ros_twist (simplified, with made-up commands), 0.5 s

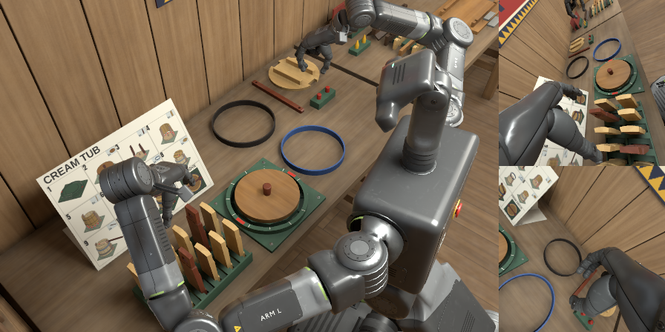R 401 -330 302, 0 0 -100, 99 16 0, 40, tips 15 20 124, 24 74 126, 6 74 125, -10 40 66, -22 39 59. L 432 260 319, -1 -4 -100, -23 97 -3, 96, tips 15 12 123, 23 -106 124, 6 -106 125, -10 -40 66, -21 -39 59. Base. Camera -66 707 1146, 38 -55 -74, -85 -53 -4

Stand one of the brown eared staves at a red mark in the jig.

right_twist: {linear: {x: 0.000, y: 0.000, z: 0.000}, angular: {x: 0.00, y: 0.00, z: 0.00}}
right_gripper: {position: 0.040}
right_thumb: {thumb_x: 0.000, thumb_y: 0.000, thumb_z: 0.000}
right_index: {index_x: 0.000, index_y: 0.000, index_z: 0.000}
right_middle: {middle_x: 0.000, middle_y: 0.000, middle_z: 0.000}
right_ring: {ring_x: 0.000, ring_y: 0.000, ring_z: 0.000}
right_little: {little_x: 0.000, little_y: 0.000, little_z: 0.000}
left_twist: {linear: {x: 0.002, y: -0.013, z: 0.002}, angular: {x: 0.01, y: -0.01, z: -0.08}}
left_gripper: {position: 0.096}
left_thumb: {thumb_x: 0.000, thumb_y: 0.000, thumb_z: 0.000}
left_index: {index_x: 0.000, index_y: 0.000, index_z: 0.000}
left_middle: {middle_x: 0.000, middle_y: 0.000, middle_z: 0.000}
left_ring: {ring_x: 0.000, ring_y: 0.000, ring_z: 0.000}
left_little: {little_x: 0.000, little_y: 0.000, little_z: 0.000}
cmd_vel: {linear: {x: 0.000, y: 0.000}, angular: {z: 0.000}}
